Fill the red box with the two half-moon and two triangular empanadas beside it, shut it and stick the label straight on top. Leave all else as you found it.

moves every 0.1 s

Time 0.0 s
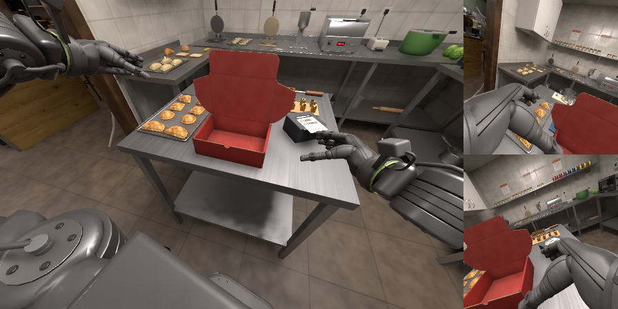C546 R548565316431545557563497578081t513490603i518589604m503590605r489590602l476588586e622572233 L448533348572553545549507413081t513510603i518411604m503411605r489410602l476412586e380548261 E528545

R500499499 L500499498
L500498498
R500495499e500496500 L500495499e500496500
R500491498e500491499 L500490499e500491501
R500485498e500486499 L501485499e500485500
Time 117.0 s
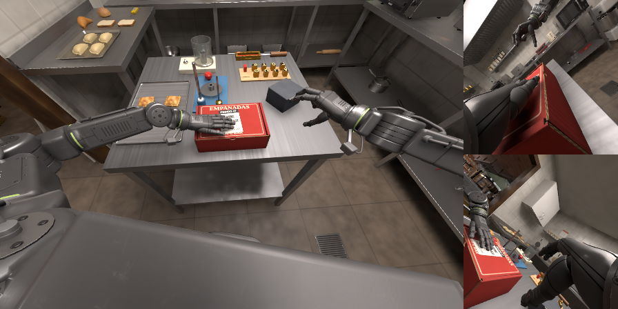C558 R552583336456574551452433557070t512498605i520580606m505580605r491534555l482533550e629554244 L483618339531595508408532478026t547413563i522379581m504370584r485377581l466397572e390574288 E509558

Li499505506
L499504499i499504505m501509509r500506506
L499497499m501509510
L499488499r501506506
L497477498i500504504m502509509r501506507
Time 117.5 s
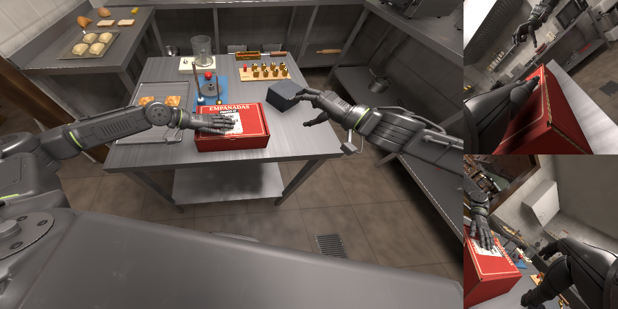C558 R552583336456574551452433557070t512498605i520580606m505580605r491534555l482533550e629554244 L483617339530595508408531478023t547413563i522381584m504372587r485381584l466397572e390574288 E509558

L492468496499500503500i500502502r501505505e494482499
L478464493499497503500i501498497m500502501r500497498
L463466491499495504500i501496496m499494494r500495494
L451469490499494504500m498492493r499495494
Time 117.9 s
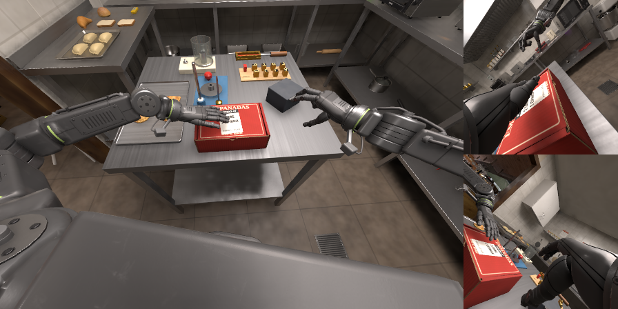C558 R552583335456574551452433557070t512498605i520580606m505580605r491534555l482533550e629554244 L477606337527596507407528475021t547413563i522381583m505378592r486381585l466397572e386567284 E509558

L446471490499493504500i500498498m499494494
L444472490498493504500
L444473491498493504500m500498497
L444473491498493505500m500498497
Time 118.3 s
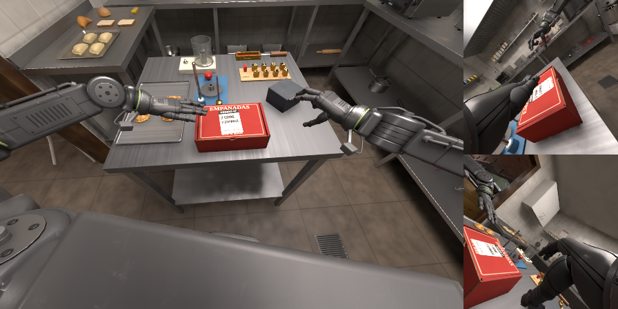C558 R552583336456574551452433557070t512498605i520580606m505580605r491534555l482533550e629554244 L459597334522597508408523467024t547413563i523380581m504373589r485379582l466397572e378558270 E509558

L447474491499493504500
L462481493499495503500
L479490496
hold
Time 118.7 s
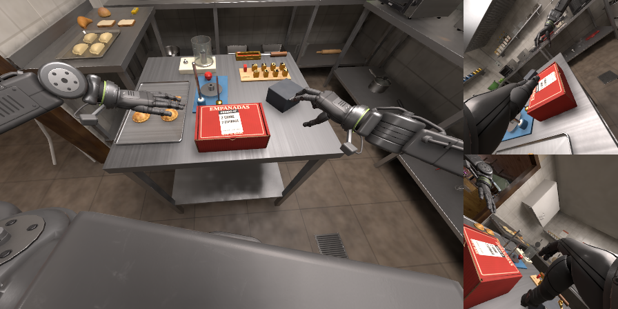C558 R552583336456574551452433556070t512498605i520580606m505580605r491534555l482533550e629554244 L445590332517598508410519461024t547413563i523379581m504373588r485379582l466397572e375552260 E509558

hold
L500499499
hold
hold
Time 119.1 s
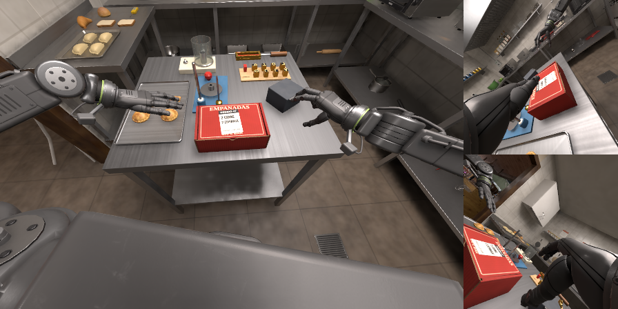C558 R552583336456574551452433557070t512498605i520580606m505580605r491534555l482533550e629554244 L445590332517598508410519461024t547413563i523379581m504373588r485379582l466397572e375552260 E509558

hold
L500499498
hold
hold
